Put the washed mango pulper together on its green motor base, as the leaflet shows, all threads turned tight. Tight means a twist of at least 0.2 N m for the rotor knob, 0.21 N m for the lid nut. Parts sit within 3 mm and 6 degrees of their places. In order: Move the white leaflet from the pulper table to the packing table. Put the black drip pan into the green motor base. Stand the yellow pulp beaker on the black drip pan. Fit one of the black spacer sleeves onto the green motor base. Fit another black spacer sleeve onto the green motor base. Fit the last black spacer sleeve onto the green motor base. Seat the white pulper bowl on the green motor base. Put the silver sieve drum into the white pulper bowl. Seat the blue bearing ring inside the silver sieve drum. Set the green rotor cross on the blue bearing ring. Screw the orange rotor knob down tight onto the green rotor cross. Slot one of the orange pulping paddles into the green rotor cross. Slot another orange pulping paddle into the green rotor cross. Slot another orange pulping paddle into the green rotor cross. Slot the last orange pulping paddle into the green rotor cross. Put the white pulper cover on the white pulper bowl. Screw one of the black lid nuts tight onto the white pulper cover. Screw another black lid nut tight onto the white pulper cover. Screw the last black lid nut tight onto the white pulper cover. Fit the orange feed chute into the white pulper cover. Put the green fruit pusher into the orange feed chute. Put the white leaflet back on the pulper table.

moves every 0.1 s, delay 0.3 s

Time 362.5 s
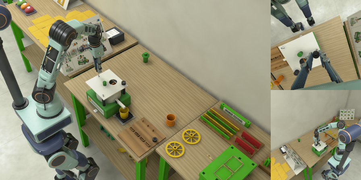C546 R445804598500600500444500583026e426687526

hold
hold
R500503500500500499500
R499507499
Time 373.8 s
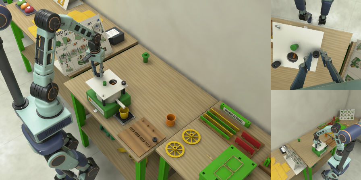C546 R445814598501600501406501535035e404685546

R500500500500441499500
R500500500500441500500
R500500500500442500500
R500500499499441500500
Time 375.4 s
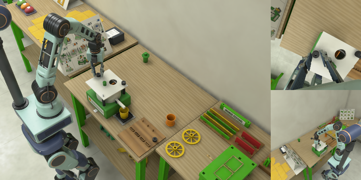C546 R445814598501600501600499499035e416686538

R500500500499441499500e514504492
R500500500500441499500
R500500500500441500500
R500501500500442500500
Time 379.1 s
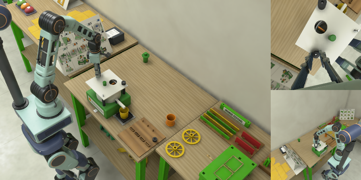C546 R444814598501600501487501401026e409685543

R501501499501559500500
R500501499501558500500
R500501499500559500500
R500501499500555500500
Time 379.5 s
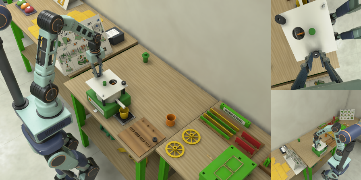C546 R444814598501600501415501447026e407685544

R501501499500535500500
R501501499500515500510
R501500499500503500509
R500500500
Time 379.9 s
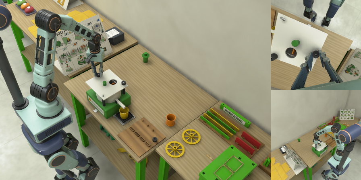C546 R444814598501600501404501529026e404685546

hold
R500500501500496500500
R500500500500475500500
R500500500500453500500
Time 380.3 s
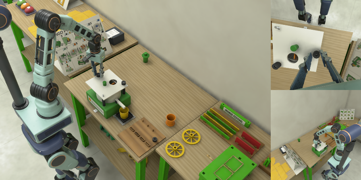C546 R445814598501600501409501542035e404685546

R500500500500443500500
R500500500500441499500
R500500500500441499500
R500500500500442500500
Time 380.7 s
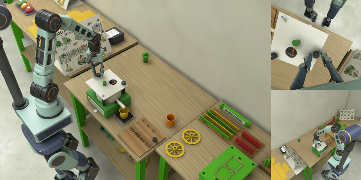C546 R445814598501600501400501507035e405685546

R500500500499442500500
R500500500499441500500
R500500500500441500500
R500500500500441500500
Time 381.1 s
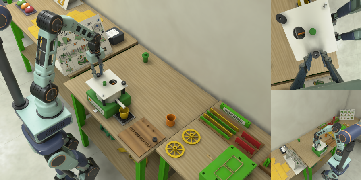C546 R445814598501600502431502428035e407685544

R500500500500441500500
R500500500500442499500e510501494
R500500500500442499500
R500500499499442500500
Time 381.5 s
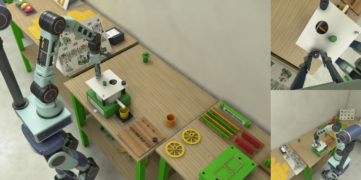C546 R445814598501600501513501401035e410685542

R500501500499441500500
R500501500500441500500
R500500500500442500500
R500500500500442499500
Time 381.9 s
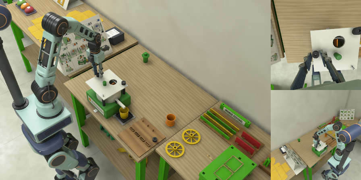C546 R445814598501600501585500447035e414685539

R500500501500441499500
R500500500500441500500
R500500500499442500500
R500500500499442500500
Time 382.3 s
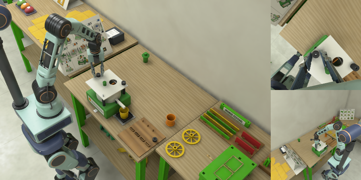C546 R445814598501600501595499531035e418686537

R500500500500442500500
R500500500500441500500e516505489
R500500500500442499500
R500500500500446499500
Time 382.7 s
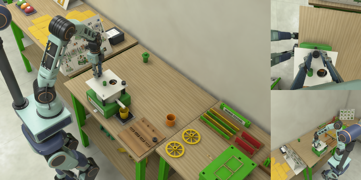C546 R444814598501600501536499593035e423687534

R500500500500464500500
R500500500500486500465
hold
hold
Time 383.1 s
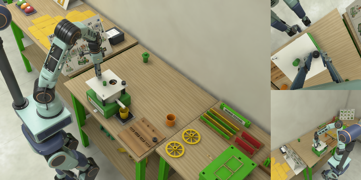C546 R445814598502600501452500588035e429690530

hold
hold
hold
hold
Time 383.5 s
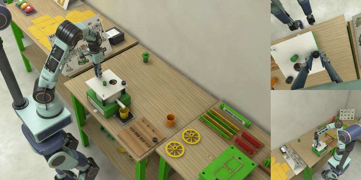C546 R445814598502600501442500581027e430690530

hold
R500500499500523501500
R500500499500547501500
R500501499500555501500
R500501499500556501500
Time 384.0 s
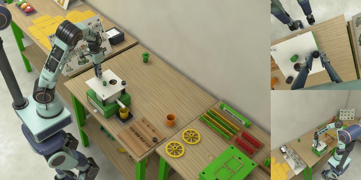C546 R445814598502600501442500581026e430690530

R500501499500557500500
R500501499500556500500
R500501499501556500500
R500501500501556500500
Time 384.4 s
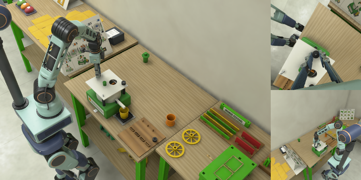C546 R445814598501600501513499599026e424688533

R500501500500556500500
R500501500500555500500
R500501500501555500500
R500501500501555500500
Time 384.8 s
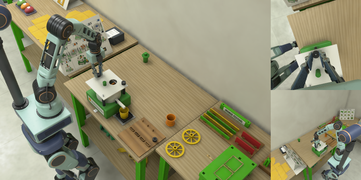C546 R445814598501600501583499556026e419686537

R500501500501556500500
R500501500500555501500
R500501500500555501500
R500501500501556501500
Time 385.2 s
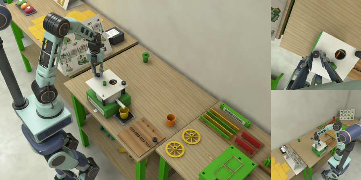C546 R445814598501600501597499477026e415685539

R501501500501556500500
R501501500501555500500e497500502
R501501499501556500500
R501501499501556500500
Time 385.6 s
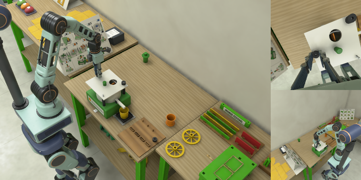C546 R444814598501600501548500412026e411685541

R501501499501556500500
R501501499501556500500
R501501499501555500500
R501501499501555500500
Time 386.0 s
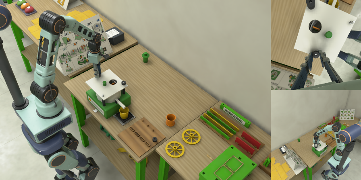C546 R444814598501600500467501405026e409685543

R501500499501551500500
R501500499501545499500
R500500499500536499500
R500500499500527500500
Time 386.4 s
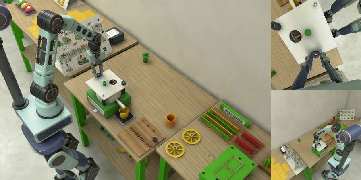C546 R444814598500600501408501461026e407685545

R500500499500516500500
hold
hold
R501500500500502500510
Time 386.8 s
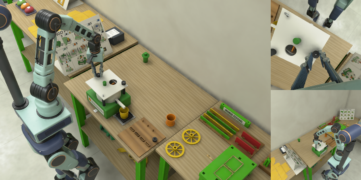C546 R444814598501600501401501513026e405685546

R501500500500502500509
hold
hold
R499498500
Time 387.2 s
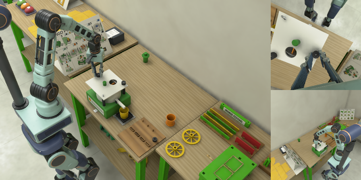C546 R444814598501600501401501517027e405685546

R500489500
R501477499500499500500
R505465495500495500500
R512461487500489500507
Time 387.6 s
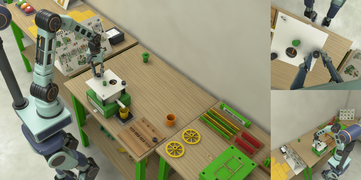C546 R445814598501600501402501518035e404685546

R523473475499479500500
R534490464499469500500
R541507457499462500500
R543517453500460500500
